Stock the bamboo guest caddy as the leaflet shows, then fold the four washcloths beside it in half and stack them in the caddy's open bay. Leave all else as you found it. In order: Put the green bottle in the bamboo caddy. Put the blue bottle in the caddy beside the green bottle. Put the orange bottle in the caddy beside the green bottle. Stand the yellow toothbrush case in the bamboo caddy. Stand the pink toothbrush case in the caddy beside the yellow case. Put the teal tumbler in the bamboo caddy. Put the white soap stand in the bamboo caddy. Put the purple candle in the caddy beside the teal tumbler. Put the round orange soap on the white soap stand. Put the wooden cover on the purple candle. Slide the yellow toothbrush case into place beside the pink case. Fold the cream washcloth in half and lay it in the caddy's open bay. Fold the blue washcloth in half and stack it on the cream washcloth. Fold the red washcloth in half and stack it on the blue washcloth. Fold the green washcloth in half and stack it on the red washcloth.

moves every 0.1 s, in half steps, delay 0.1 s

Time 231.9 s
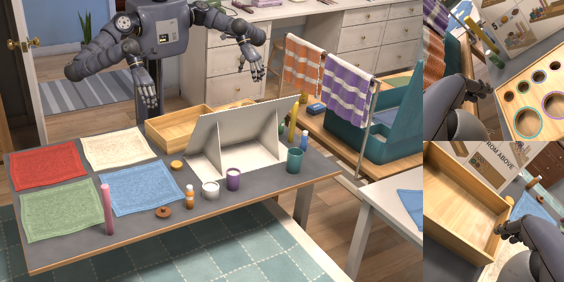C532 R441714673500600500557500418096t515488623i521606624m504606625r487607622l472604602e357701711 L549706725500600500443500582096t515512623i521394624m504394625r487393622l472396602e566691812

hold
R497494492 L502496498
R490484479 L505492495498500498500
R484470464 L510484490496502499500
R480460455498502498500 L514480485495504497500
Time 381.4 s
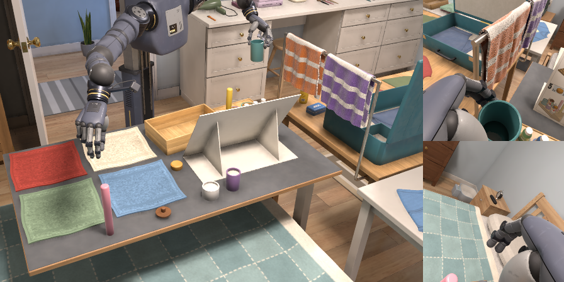C532 R427674515498596473494473404048t515516624i524578626m507579626r490540566l478539559e407652627 L558671733480576439403495525053t515489624i523422625m506420626r490457556l478458550e545604843

hold
hold
hold
R500504500 L500504500
R500516500e494512501 L500516500e500516500
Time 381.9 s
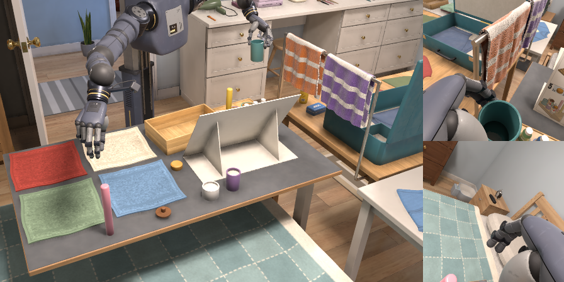C532 R427674514498596473493473404048t515516624i524578626m507579626r490540566l478539559e408652627 L559671733480576439403495525053t515489624i523422625m506420626r490457556l478458550e545604843

R500532502e496530501 L500532500t501473496e498534500
R500544502e496544501 L500544500e500544500
R500552500e498546500 L500550500e504548499
R500548500e498544500 L500548500e504546499
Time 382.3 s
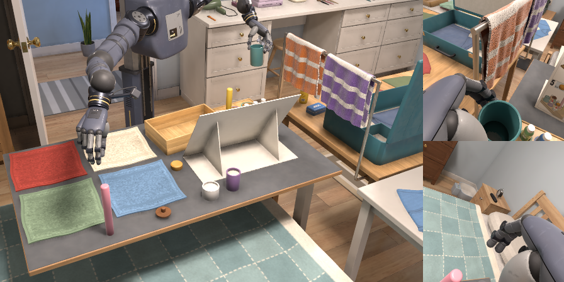C532 R427680515498596473493473404048t515516624i524578626m507579626r490540566l478539559e407657627 L559678733480576439403495525053t515489624i523422625m506420626r490457556l478458550e545611843

R500542500e500542500 L498542500e500542500
R498536500e500540500 L498536502e496538503
R498524500e502534500 L500524502e492530503
hold
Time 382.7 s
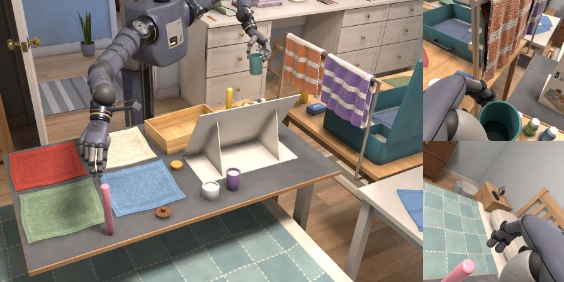C532 R427691514498596473493473404048t515516624i524578626m507579626r490540566l478539559e407667627 L558688733480576439403495525053t514489624i523422625m506420626r490457556l478458550e545621843

hold
hold
hold
hold
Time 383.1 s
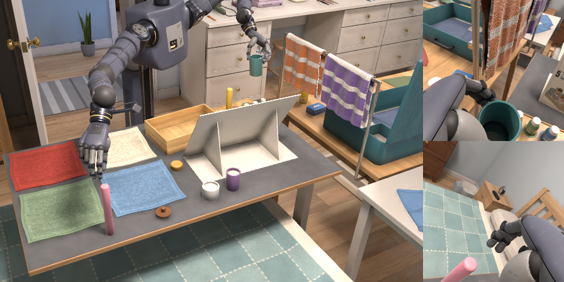C532 R427691515498596473493473404048t515516624i524578626m507579626r490540566l478539559e407669627 L559689733480576439403495525053t514489624i523422625m506420626r490457556l478458550e544622843

R504506497
R507508495
R512512490
R514518487
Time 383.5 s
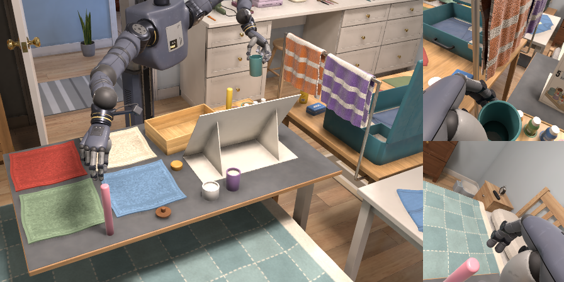C532 R428693514498596473493473404048t515516624i524578626m507579626r490540566l478539559e409669626 L559689733480576439403495525053t514489624i523422625m506420626r490457556l478458550e544622843

R512522490 L500500500
R507526493
R501528496
R500528498
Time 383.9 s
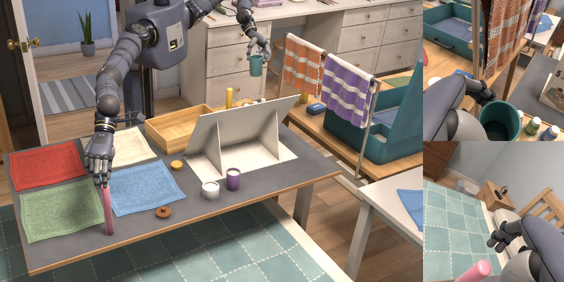C532 R430698511498596473493473404048t515516624i524578626m507579626r490540566l478539559e414670625 L559689733480576439403495525053t514489624i523422625m506420626r490457556l478458550e545622843

R498528500
R500528502
R500520500
R500512500
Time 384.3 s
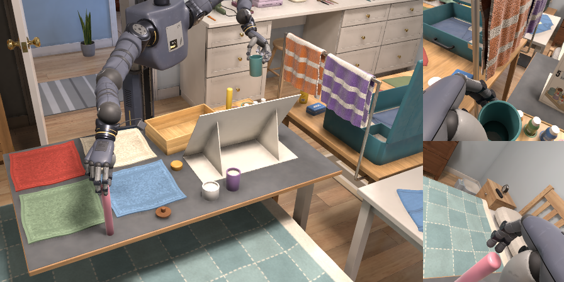C532 R430704511498596473493473404048t515516624i524578626m507579626r490540566l478539559e414672626 L559689733480576439403495525053t514489624i523422625m506420626r490457556l478458550e545622843

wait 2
R498500500
hold
Rt500506500i500495500m500495500
Rt500507500i500494500m500494500
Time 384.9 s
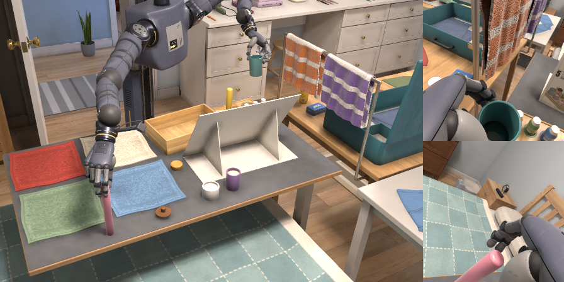C532 R430705511498596473493473404048t515516624i524578626m507579626r490540566l478539559e414673626 L559689733480576439403495525053t514489624i523422625m506420626r490457556l478458550e545622843

Rm500494500
Rt500505500i500494500m500494500
Rt500504500i500494500m500494500
Rt500504500i500494500m500494500
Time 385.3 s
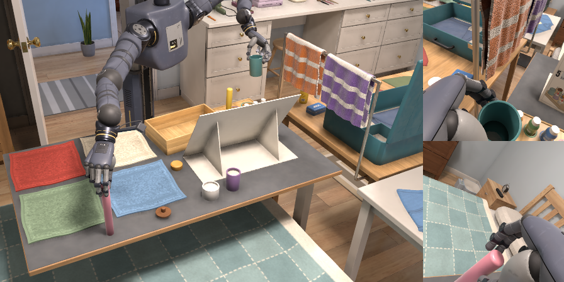C532 R430705511498596473493473404034t515523625i524571626m507572626r490540566l478539559e414673626 L559689733480576439403495525053t514489624i523422625m506420626r490457556l478458550e545622843

Rt500504500i500494500m500494500
Rt500505500i500494500m500494500
Rt500505500i500494500m500494500
Rt500500499i500494500m500498500 Lt502473495i499514498m500513497
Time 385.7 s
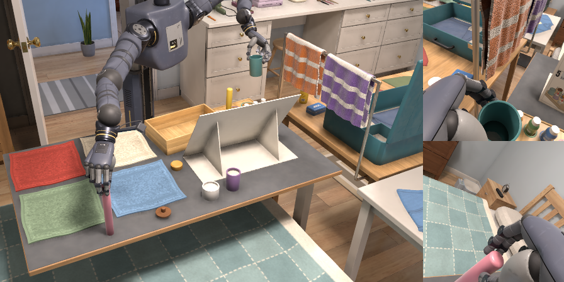C532 R430705511498596473493473404022t515527625i524564626m507564626r490540566l478539559e414673626 L559689733480576439403495525053t514489624i523422625m506420626r490457556l478458550e545622843

Rt500506498i499497499m500496498
Rt501515495i499494497m499493496r500500498l501500498
Rt502524493i498492496m499490495r500500497
Rt503525492i498490496m499490495l501501497
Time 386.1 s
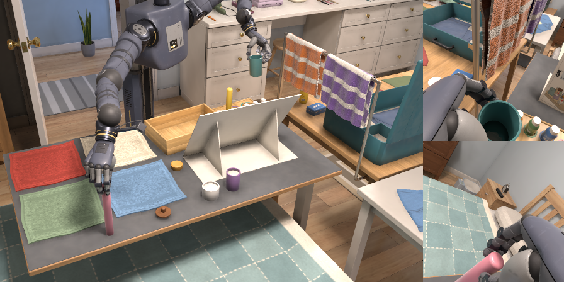C532 R430705511498596473493473404019t515527624i524561625m506562625r490540566l478539559e414673626 L559689733480576439403495525053t515489624i524422626m506420626r490457556l478458550e545622843

Rr500500497
Rm500489496r500500497l501500498
Rt501516495i499493498m500493497l500500498
Rr500500497l500500498
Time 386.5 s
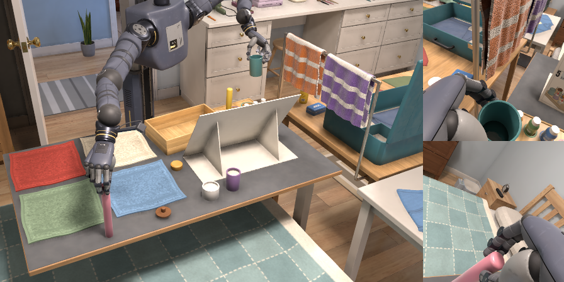C532 R430705511498596473493473404017t515529624i523561625m506562625r490540562l479540556e414673626 L559689733480576439403495525053t515489624i524422626m506420626r490457556l478458550e545622843

Rl500500498
Rm500492497r500501497l500501498
hold
hold
Rr500501498l500501498
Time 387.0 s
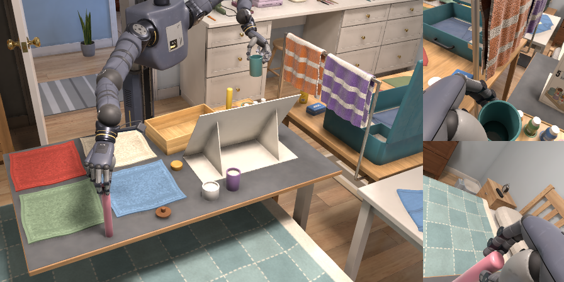C532 R430705511498596473493473404018t515529624i524561625m506562625r490541558l479541553e414673626 L559689733480576439403495525053t515489624i524422626m506420626r490457556l478458550e545622843

R500498502
R500490502
R499480504r499502499
R499468506
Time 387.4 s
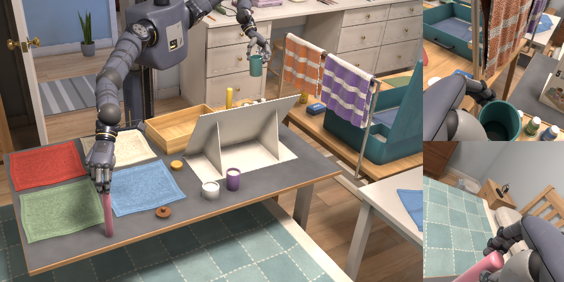C532 R430704512498596473493473404018t515529624i524561625m506563625r490542556l478542551e413673626 L559689733480576439403495525053t515489624i524422626m506420626r490457556l478458550e545622843

R499460506
R499458508
R502458514500498500500
R504460526
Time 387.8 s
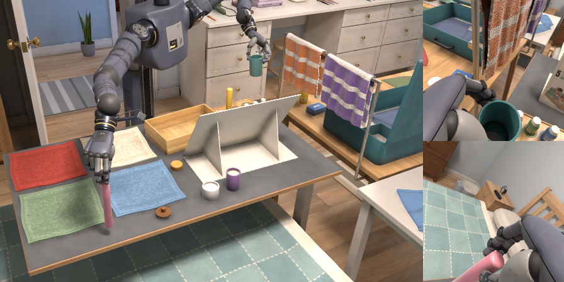C532 R430696513498596473494472404018t515529624i524561625m506563625r490543556l478542551e411671626 L559689733480576439403495525053t515489624i524422626m506420626r490457556l478458550e545622843

R507466539500496500500
R512474559500492500500
R517482576502490500500t501519494i498491497m500490496
R523488585504488499500t501521494i498490497m500489496
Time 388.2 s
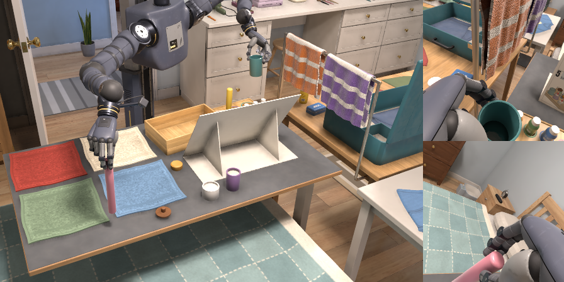C532 R432689523499596472498472404018t515529624i524561625m506563625r490543556l478542551e398668629 L559689732480576439403495525053t515489624i524422626m506420626r490457556l478458550e545622843

R529490586504488499500t501522493e434390540
R528492589506488499500e452410539 L501500504
R523494587506488499500i498490496m499489495
R519492586504490499500
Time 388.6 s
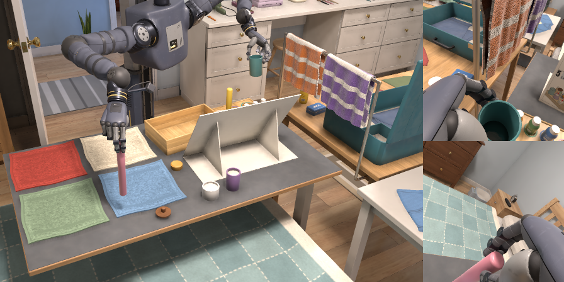C532 R438687542500597474506474404017t514529624i524561625m507563626r490543556l478542551e383647638 L559689733480576439403495525053t515489624i524422626m506420626r490457556l478458550e544622843

R517492586504490499500 L498498498
R519492586504488499500
R523492583504488499500
R523490583504490499500
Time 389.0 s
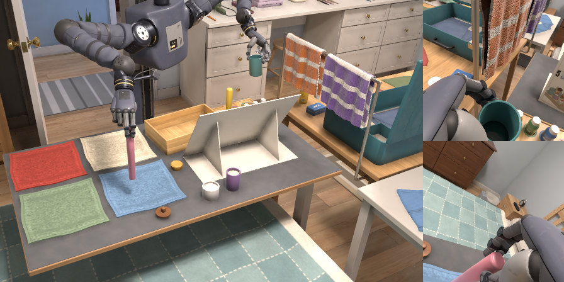C532 R442686561502597476514476404017t514529624i523560625m506562625r490543556l478542551e376635646 L558689733480576439403495525053t515489624i524422626m506420626r490457556l478458550e544622843

R523490585504490499500
R523490585504490499500
R521490584504490499500
R519490576504490499500
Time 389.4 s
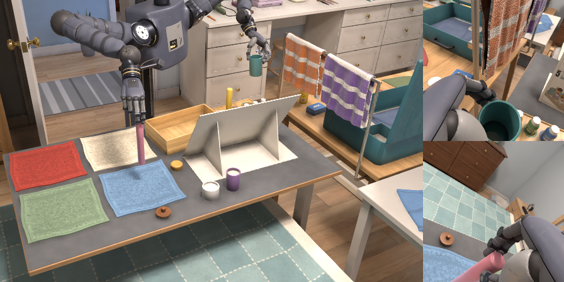C532 R448684580504597478521477405017t514529624i523560625m506562625r490543556l478542551e371629653 L558689733480576439403495525053t515489624i524422626m506420626r490457556l478458550e545622843

R517494564504490499500
R514494548502492500500 L500500500
R510496533t502519494i499492498m500491497
R505498515t502516495i499494498m500493497
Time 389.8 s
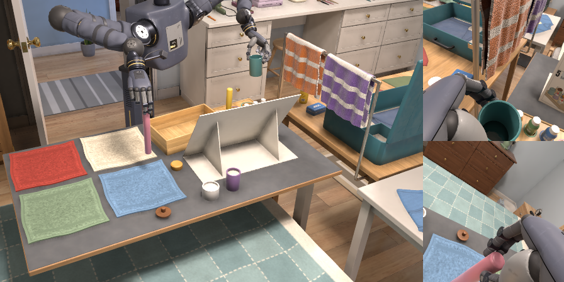C532 R451682593505598479527479406017t514529624i523560625m506562625r490543556l478542551e368626658 L558689733480576439403495525053t515489624i524422626m506420626r490457556l478458550e545622843

R501500504
Rm499492497 Lt503473495m500513496
hold
R500500502500498500500
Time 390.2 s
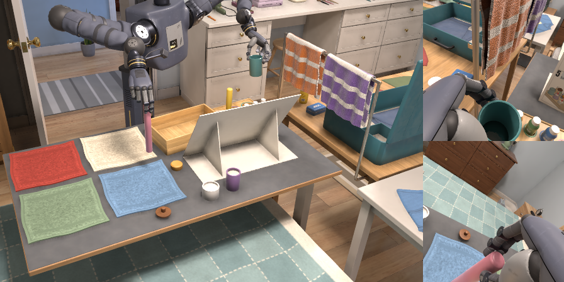C532 R451682594505598480527479406018t515529624i524561625m506563625r490543556l478542551e368626659 L558689733480576439403495525053t515489624i524422626m506420625r490457556l478458550e545622843

R513498514500496500500
R527498526500494500500
R541500538500490500500
R553500548502488500500
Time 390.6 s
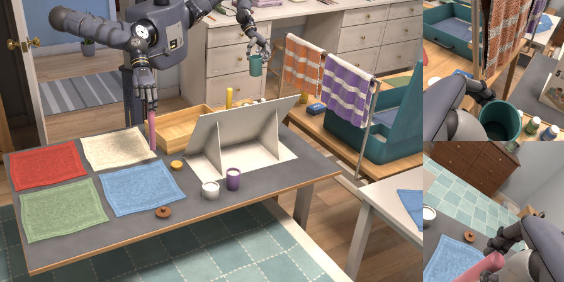C532 R455682598506598480531479407017t515529624i524561625m506563625r490543556l478542551e369626658 L558689733480576439403495525053t515489624i524422626m506420625r490457556l478458550e545622843

R563500556502486500500
R565500560500484500500t502517495i499492498m500491497e530518460
R566502562500484500500
R566500562500484500500t502519494i498491497m500490496
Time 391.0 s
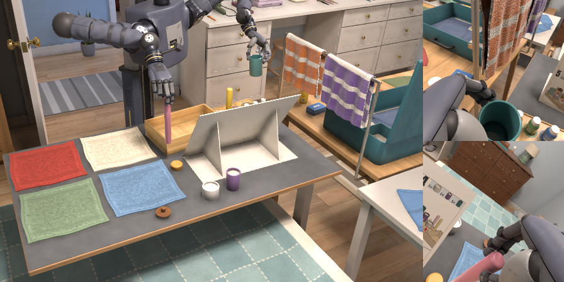C532 R469682611508598481541479411017t515529624i524561625m506563626r490543556l478542551e373630650 L558689733480576439403495525053t515489624i524422626m506420625r490457556l478458550e545622843

R558500553502486500500t502521493i498490497m500489496
R548500542502488500500t502522492i498490496m500489495
R543500539500488500500t502520494i498491497m500490496e543558456
R539500536500490500500t502516496i498493498m499492497e540514473
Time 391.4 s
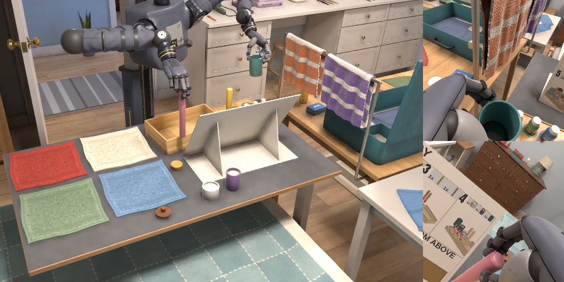C532 R481682622510598482550480416017t515529624i524560625m507562626r490543556l478542551e383641639 L558689733480576439403495525053t515489624i524422626m506420625r490457556l478458550e545622843

R534500533500492500500t502516495e533454494
R536498534500490500500e535430504
R541498538502490500500t502518494i499492497m500491496e541438501
R553498548502488500500t502520493i499490496m500490496e557430502 L500500502
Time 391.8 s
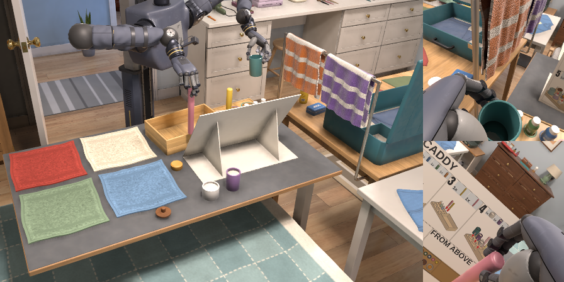C532 R489682629510598483556480419017t515529624i523561626m506562626r490543556l478542551e391635636 L558689733480576439403495525053t515489624i524422626m506420625r490457556l478458550e545622843

R565500556502484500500t502522492i498489496m500489495
R571502559502486500500
R571500557500488498500
R572500552500488498500 L500498500
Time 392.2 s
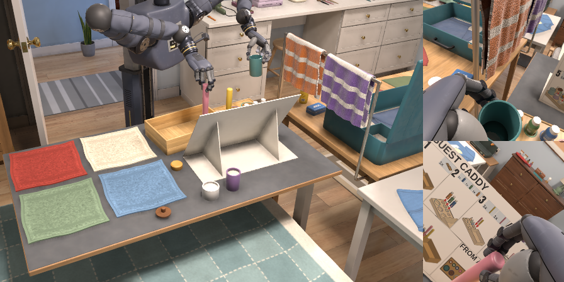C532 R504683641511598485563481425017t515530624i523561625m506562625r490543556l478542551e408618638 L559689733480576439403495525053t515489624i524422626m506420625r490457556l478458550e545622843

R574502550502488498500 Lt501473495m500513497
R574502552502488500500e589482511
R574502552500488500500e586510495
R574502550500490498500e583530486
